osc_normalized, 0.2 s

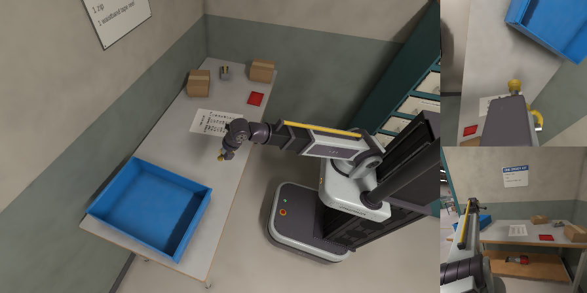R 619 285 212, 34 12 -93, 73 59 34, 40. Camera 446 760 943, 21 -58 -79, -94 -34 0

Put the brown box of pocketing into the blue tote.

[0.154, -0.256, -0.012, 0.066, 0.002, -0.105, -1.00]
